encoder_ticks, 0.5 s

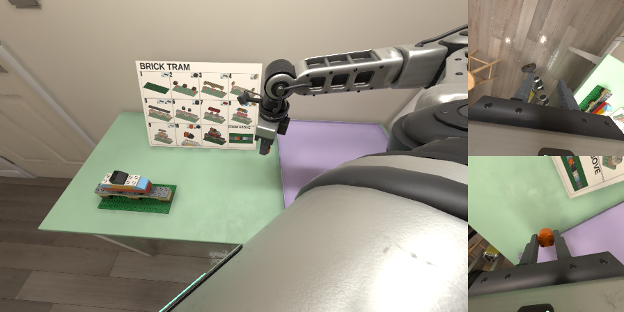R joints 65 83 -81 128 -102 80 16, 313 -324 137, 0 0 -100, 51 -86 0, 30. L joints 68 101 -64 128 96 -91 89, 279 400 246, 0 0 -100, 88 -48 0, 46. Torso joints 430. Base. Head -37 53. Camera 99 -45 535, 48 -37 -80, -60 -80 0
2792,2987,1121,3504,884,2953,2225,30,2823,3203,1323,3509,3141,1014,3063,46,430,0,0,2048,1625,2648

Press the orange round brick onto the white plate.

2875,2698,1114,3397,890,3053,2334,20,2824,3203,1324,3509,3143,1012,3063,46,429,0,0,2048,1625,2648
